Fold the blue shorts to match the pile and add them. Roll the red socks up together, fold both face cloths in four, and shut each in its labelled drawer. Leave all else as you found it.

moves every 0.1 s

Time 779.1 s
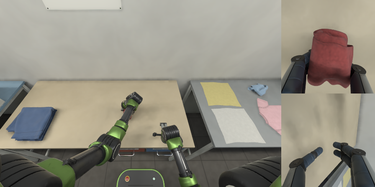C552 R544706331500571571500429571026t500478646i512521647m488521647e564654220 L478714369502600507400501509023t500520646i512480647m488481647e464646283 E500552

B490502500
B490502500
B490502500
B491502500
B492502500
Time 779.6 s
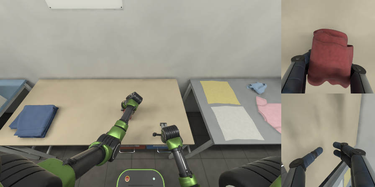C552 R544706331500571571500429571026t500478646i512521647m488521647e564654220 L478714369502600507400501509023t500520646i512480647m488481647e464646284 E500552

B493502501
B495502501
B496501500
B497500499
hold
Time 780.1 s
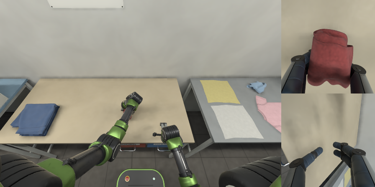C552 R544706331500571571500429571026t500478646i512521647m488521647e564654220 L478714369502600507400501509023t500520646i512480647m488481647e464646284 E500552

hold
B498501500
B497501500
B495501501
B494501501
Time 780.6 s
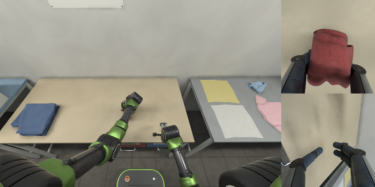C552 R544706331500571571500429571026t500478646i512521647m488521647e564654219 L478714369502600507400501509023t500520646i512480647m488481647e464646283 E500552

B493502500
B492502500
B491502500
B490502500
B490502500
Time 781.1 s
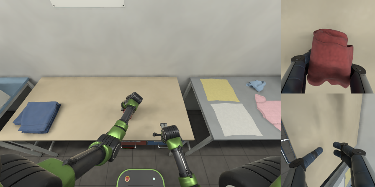C552 R544706331500571571500429571026t500478646i512521647m488521647e564654220 L478714369502600507400501509023t500520646i512480647m488481647e464646284 E500552

B490502500
B490503500
B490503500
B491502500
B492502500
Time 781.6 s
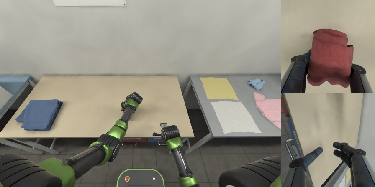C552 R544706331500571571500429571026t500478646i512521647m488521647e564654220 L478714369502600507400501509023t500520646i512480647m488481647e464646283 E500552

B493502500
B494501500
B495501500
B496501500
hold
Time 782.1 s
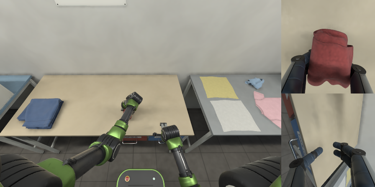C552 R544706331500571571500429571026t500478646i512521647m488521647e564654220 L478714369502600507400501509023t500520646i512480647m488481647e464646284 E500552

B499500500
B499500500
B497500500
B496501500
B495502500
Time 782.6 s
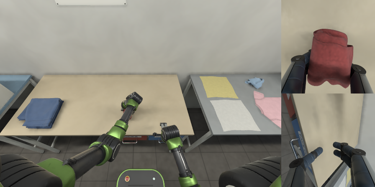C552 R544706331500571571500429571026t500478646i512521647m488521647e564654219 L478714369501600507400501509023t500520646i512480647m488481647e464646283 E500552

B494502500
B492501500
B491502500
B491502500
B491502500
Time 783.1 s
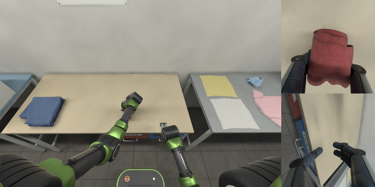C552 R544706331500571571500429571026t500478646i512521647m488521647e564654219 L478714369501600507400501509023t500520646i512480647m488481647e464646283 E500552

B490502501
B490503501
B490502500
B490502500
B491502500
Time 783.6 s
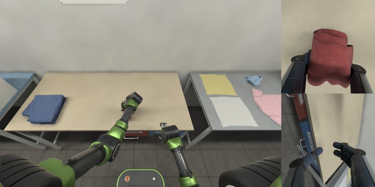C552 R544706331500571571500429571026t500478646i512521647m488521647e564654220 L478714369502600507400501509023t500520646i512480647m488481647e464646284 E500552

B492502500
B494501500
B495501500
B496501500
B497501500
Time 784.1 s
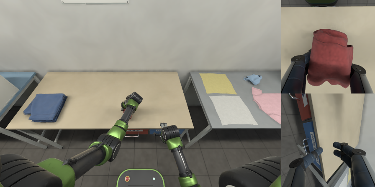C552 R544706331500571571500429571026t500478646i512521647m488521647e564654220 L478714369502600507400501509023t500520646i512480647m488481647e464646284 E500552

hold
B499500500
B497501500
B494501500
B492502500
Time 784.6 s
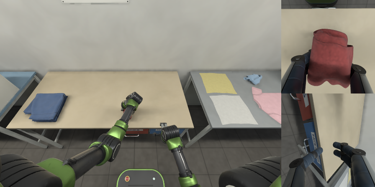C552 R544706331500571571500429571026t500478646i512521647m488521647e564654219 L478714369501600507400501509023t500520646i512480647m488481647e464646283 E500552

B492502500
B491502500
B491502500
B492502500
B495501500
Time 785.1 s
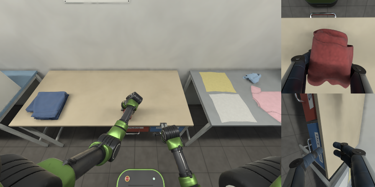C552 R544706331500571571500429571026t500478646i512521647m488521647e564654220 L478714369502600507400501509023t500520646i512480647m488481647e464646284 E500552

B497501500
hold
hold
R487510496501500500500
R474521492502500500500
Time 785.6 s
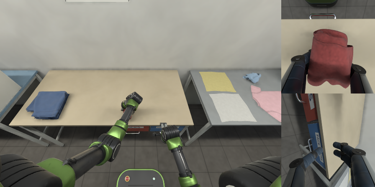C552 R544706331500571571500429571026t500478646i512521647m488521647e564654220 L478714369502600507400501509023t500520646i512480647m488481647e464646284 E500552

R463529489503500500500
R459532488
R458533489503499500500
R458534489503499501500
R457534489503499501500
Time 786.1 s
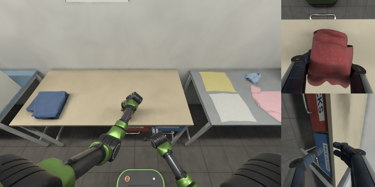C552 R528719327501568574500426568026t500478646i512521647m488521647e569655224 L478714369501600507400501509023t500520646i512480647m488481647e464646284 E500552

R457533489503499501500
R454533492503499501500
R452534496503500501500
R449535500503500500500
R448535502503500500500
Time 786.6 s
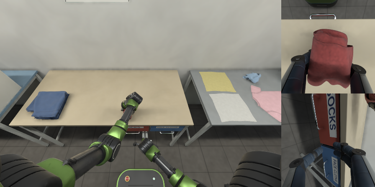C552 R509733325501564577500423564026t500478646i512521647m488521647e566657235 L478714369501600507400501509023t500520646i512480647m488481647e464646284 E500552

R448535502
R450533502502499501500
R460528505
R472523509
R481519512
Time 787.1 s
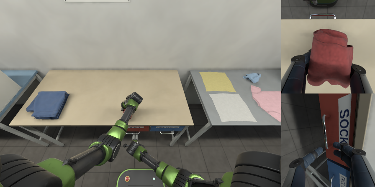C552 R493745327500561579500421561026t500478646i512521647m488521647e552657247 L478714369502600507400501509023t500520646i512480647m488481647e464646284 E500552

R486517514
R487516515
R489515514
R492511509
hold
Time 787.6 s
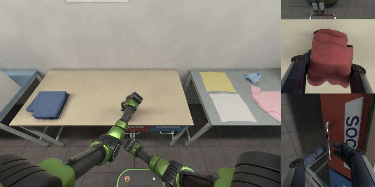C552 R487752333500562579500421562026t500478646i512521647m488521647e542655255 L478714369502600507400501509023t500520646i512480647m488481647e464646284 E500552

R498502501
hold
hold
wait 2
R500501502
R500502503
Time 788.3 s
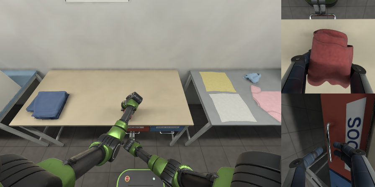C552 R486753334500562579500421562026t500478646i512521647m488521647e541654256 L478714369502600507400501509023t500520646i512480647m488481647e464646284 E500552

R501503505
R501504505
R501504505
R500504505501500500500
R500504505
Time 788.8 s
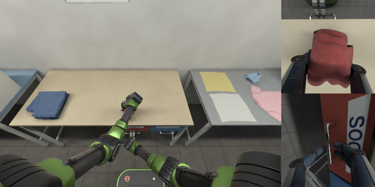C552 R486755336500562579500421562026t500478646i512521647m488521647e539653259 L478714369502600507400501509023t500520646i512480647m488481647e464646283 E500552

R500504506
R500504505
R500504505
R500504505
R501504505
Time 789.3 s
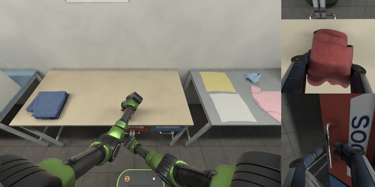C552 R486756338500561579500421561026t500478646i512521647m488521647e536652262 L478714369502600507400501509023t500520646i512480647m488481647e464646283 E500552

hold
hold
hold
hold
Rt500505500i500495500m500495500
Rt500506500i500494500
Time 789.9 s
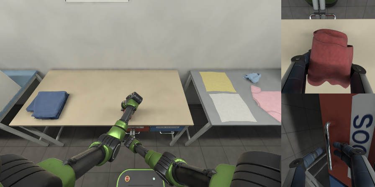C552 R486757339500561579500421561024t500479646i512520647m488520647e534652263 L478714369502600507400501509023t500520646i512480647m488481647e464646283 E500552

Rt500506500i500494500m500495500
Rt500506500i500494500m500494500
Rt500506500i500494500m500495500
Rt500506500i500494500m500494500
Rt500506500i500494500m500494500
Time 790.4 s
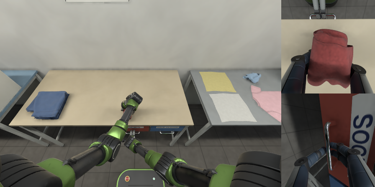C552 R486757339500561579500421561006t500488646i512511647m488512647e535651263 L478714369502600507400501509023t500520646i512480647m488481647e464646283 E500552

Rt500506500i500494500m500494500
Rt500505500i500495500m500494500
Rt500507497i500494498m500494498
Rt500513493i500489495m500489495
Rt500522486i500481490m500482490
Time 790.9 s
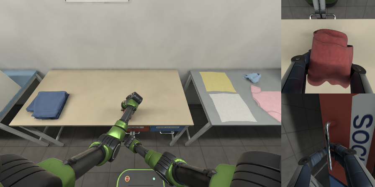C552 R486757339500561579500421561000t500496645i512504647m488505646e534651263 L478714369502600507400501509023t500520646i512480647m488481647e464646283 E500552

Rt500523485i500480489m500481489
R500499499t500522486m500482490
Rt500521487
Rm500483491
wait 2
R500498496
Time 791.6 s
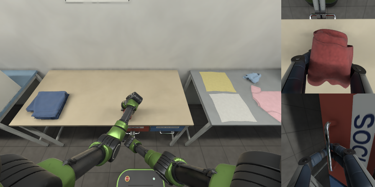C552 R486758340500561579500421561000t500498643i512502645m488502645e534651264 L478714369502600507400501509023t500520646i512480647m488481647e464646283 E500552

R500498494
R500498491
R500498490499500499500
R500498489
R500498490
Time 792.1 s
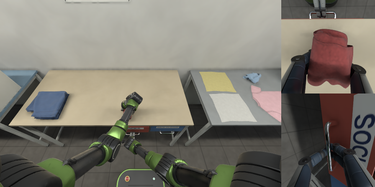C552 R486758337500562578499422562000t500498643i512502645m488502645e535652262 L478714369502600507400501509023t500520646i512480647m488481647e464646283 E500552

R500498490
R500498491
R500498491
R500498490
R500498490
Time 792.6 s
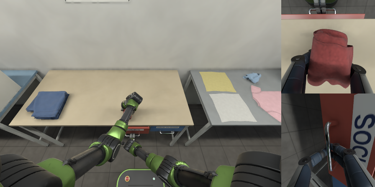C552 R486758334500562578499422562000t500498643i512502645m488502645e537653260 L478714369502600507400501509023t500520646i512480647m488481647e464646283 E500552

R500498491499500500500
R500498491
R500498491
R500498490
R500498490
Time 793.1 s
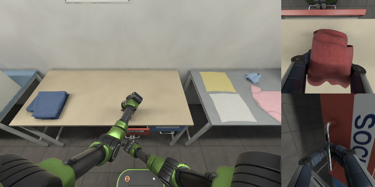C552 R486758331501563578499422563000t500498643i512502645m488502645e538654258 L478714369502600507400501509023t500520646i512480647m488481647e464646283 E500552

R500498490
R500498491
R500498491499500501500
R500498491
R500498490
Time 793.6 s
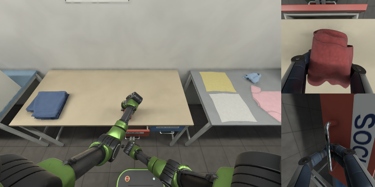C552 R486758328500563577500423563000t500498643i512502645m488502645e540654256 L478714369502600507400501509023t500520646i512480647m488481647e464646283 E500552

R500498490
R500498490
R500498491
R500498491499500500500
R500498491
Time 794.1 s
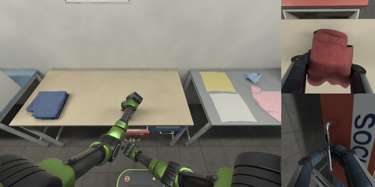C552 R486758325500564577500423564000t500498643i512502645m488502645e541655254 L478714369502600507400501509023t500520646i512480647m488481647e464646283 E500552

R500498491
R500498490
R500498490
R500498490
R500498491499500500500
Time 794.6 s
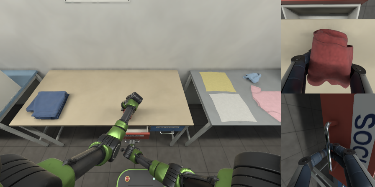C552 R486758322500564576500424564000t500498643i512502645m488502645e543655252 L478714369502600507400501509023t500520646i512480647m488481647e464646283 E500552

R500498491
R500498491
R500498490
R500498490
R500498490
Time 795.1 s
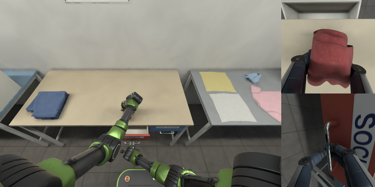C552 R486758318500565576500424565000t500498643i512502645m488502645e544656251 L478714369502600507400501509023t500520646i512480647m488481647e464646283 E500552

R500498491
R500498491499500500500
R500498491
R500498491
R500498490
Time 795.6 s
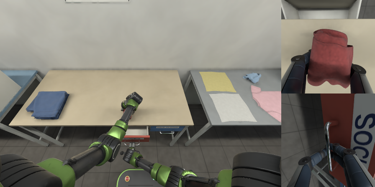C552 R486758315500566575500425566000t500498643i512502645m488502645e545656250 L478714369502600507400501509023t500520646i512480647m488481647e464646283 E500552

R500498490
R500498490
R500498491499500500500
R500498491
R500498491
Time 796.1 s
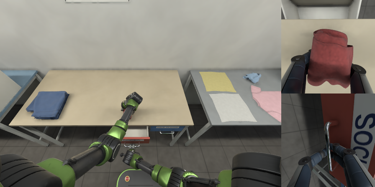C552 R486758312500566575500425566000t500498643i512502645m488502645e547656248 L478714369502600507400501509023t500520646i512480647m488481647e464646283 E500552

R500498490
R500498490
R500498490
R500498491
R500498491499500500500
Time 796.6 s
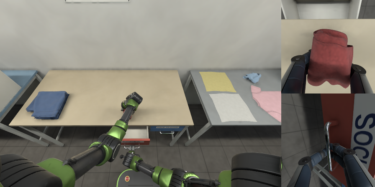C552 R486758309500567575500425567000t500498643i512502645m488502645e548656247 L478714369502600507400501509023t500520646i512480647m488481647e464646283 E500552

R501498491
R500498490
R500498490
R500498490
R500497491
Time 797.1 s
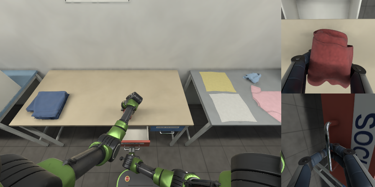C552 R486758306500567574500426567000t500498643i512502645m488502645e549657246 L478714369502600507400501509023t500520646i512480647m488481647e464646283 E500552

R500498491499500500500
R500498491
R500498490
R501498490
R501498490
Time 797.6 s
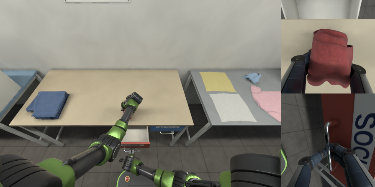C552 R486758303500568573500427568000t500498643i512502645m488502645e550657246 L478714369502600507400501509023t500520646i512480647m488481647e464646283 E500552

R500498490
R500498491499500500500
R500498491
R500498491
R500498490
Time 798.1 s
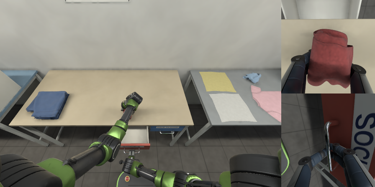C552 R486758300500569573500427569000t500498643i512502645m488502645e551657245 L478714369502600507400501509023t500520646i512480647m488481647e464646283 E500552

R500498490
R501498490
R501498491499500500500
R500498491
R500498490
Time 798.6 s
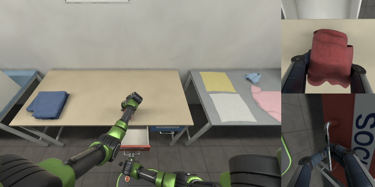C552 R486758297500569572500428569000t500498643i512502645m488502645e552657244 L478714369502600507400501509023t500520646i512480647m488481647e464646283 E500552

R500498490
R500497490
R500497491499500500500
R500498491
R500498490
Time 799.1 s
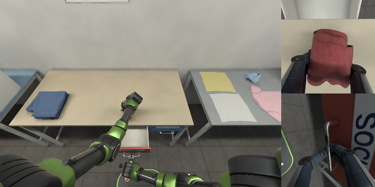C552 R486758294500570572500428570000t500498643i512501645m488502645e553657244 L478714369502600507400501509023t500520646i512480647m488481647e464646283 E500552

R501498490
R501498490
R500498491
R500498491499500500500
R500498490
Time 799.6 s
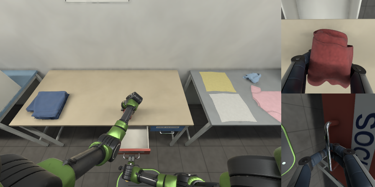C552 R486758290500570571500429570000t500498643i512501645m488502645e554657243 L478714369502600507400501509023t500520646i512480647m488481647e464646283 E500552

R501497490
R501497490
R500498491
R500498491
R500498490499500500500
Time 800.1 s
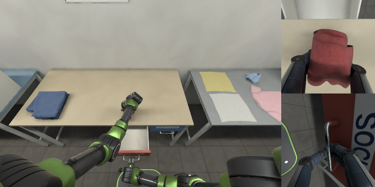C552 R486758287500570571500429570000t500498643i512501645m488502645e555657243 L478714369502600507400501509023t500520646i512480647m488481647e464646283 E500552

R501498490
R501498490
R501498490
R500498490
R500498490499500500500
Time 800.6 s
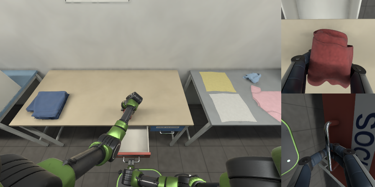C552 R486758284500571570499430571000t500498643i512501645m488502645e556657243 L478714369502600507400501509023t500520646i512480647m488481647e464646283 E500552

R500498491
R501498491
R501498491
R501498491
R500497493
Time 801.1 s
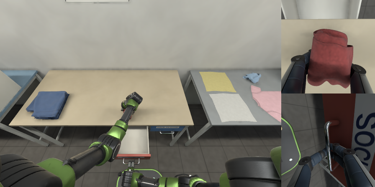C552 R486758281500572570499430572000t500498643i512501645m488502645e556657242 L478714369502600507400501509023t500520646i512480647m488481647e464646284 E500552

hold
hold
hold
L502499488
R500498498 L503499478501500499500
L504499469502499498500
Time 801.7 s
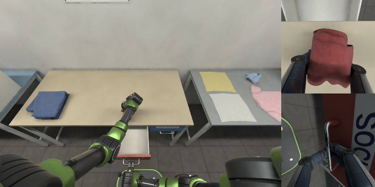C552 R486758281500572570499430572000t500498643i512501645m488502645e556657242 L479714366502600507400501509023t500520646i512480647m488481647e464647281 E500552

L505498467
L505498466502499498500
L505499466502499498500
L505499466
L505499466502499498500
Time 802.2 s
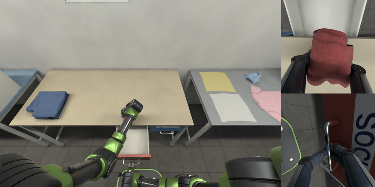C552 R486758281500572570499430572000t500498643i512501645m488502645e556657243 L480713355504599510400503508023t500520646i512480647m488481647e460653268 E500552

L505499466
L505500466502500498500
L504501469
L504503473
L504504476
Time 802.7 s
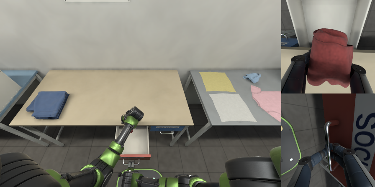C552 R486758281500572570499430572000t500498643i512501645m488502645e556657243 L482714342506599512400505508023t500520646i512480647m488481647e456656257 E500552

L504504478
L504505477
L503505478
L503505477
L503505478
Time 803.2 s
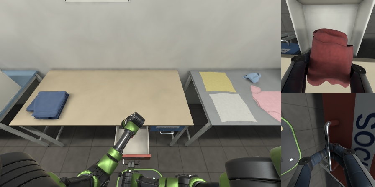C552 R486758281500572570499430572000t500498643i512501645m488502645e556657243 L484716333506599512400506508023t500520646i512480647m488481647e453657251 E500552

L503507481
L502510485
L502512487
L501513488
L501514488
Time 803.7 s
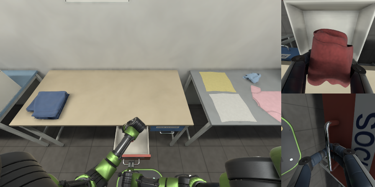C552 R486758281500572570499430572000t500498643i512501645m488502645e556657243 L484720327506599512400505508023t500520646i512480647m488481647e451657247 E500552

L501513489
L501509492
hold
hold
hold
